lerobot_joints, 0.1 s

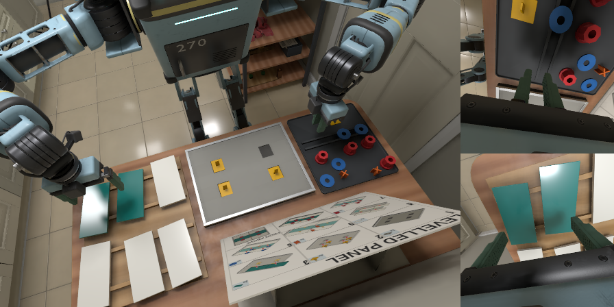R joints 118 71 -91 107 91 -90 37, 464 -401 107, 1 0 -100, 2 100 0, 110. L joints 114 52 -92 117 88 -87 -26, 448 229 76, 1 -1 -100, 100 -1 1, 20. Torso joints 419. Base. Camera 811 -108 701, -50 9 -86, 30 95 -7
{"right_j1.pos": 118.5, "right_j2.pos": 71.4, "right_j3.pos": -91.5, "right_j4.pos": 107.2, "right_j5.pos": 91.0, "right_j6.pos": -90.4, "right_j7.pos": 36.7, "right_grip.pos": 100, "left_j1.pos": 114.5, "left_j2.pos": 52.1, "left_j3.pos": -92.0, "left_j4.pos": 117.2, "left_j5.pos": 87.7, "left_j6.pos": -87.0, "left_j7.pos": -25.5, "left_grip.pos": 19, "t1.pos": 418.9, "forward.pos": 0.0, "left.pos": 0.0, "turn_left.pos": 0.0}

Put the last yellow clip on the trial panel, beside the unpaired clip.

{"right_j1.pos": 118.6, "right_j2.pos": 71.4, "right_j3.pos": -91.4, "right_j4.pos": 107.3, "right_j5.pos": 91.0, "right_j6.pos": -90.4, "right_j7.pos": 36.8, "right_grip.pos": 100, "left_j1.pos": 113.6, "left_j2.pos": 61.2, "left_j3.pos": -92.9, "left_j4.pos": 121.5, "left_j5.pos": 86.9, "left_j6.pos": -86.1, "left_j7.pos": -30.7, "left_grip.pos": 19, "t1.pos": 418.5, "forward.pos": -0.1, "left.pos": 0.0, "turn_left.pos": 0.0}
